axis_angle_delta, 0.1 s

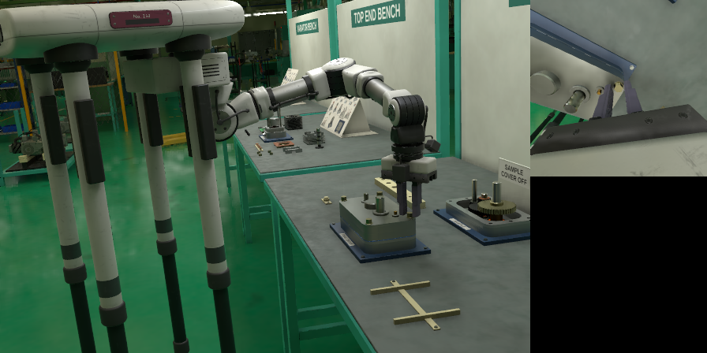R 444 -484 918, 0 0 -100, 25 -97 0, 21. Base. Camera -461 -1304 1309, 53 82 -23, 83 -56 -9

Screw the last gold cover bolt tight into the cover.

position: 0.0 0.0 0.0; rotation: 0.00 0.00 1.00 22.0; gripper: 0.0
base: 0.0 0.0 0.0
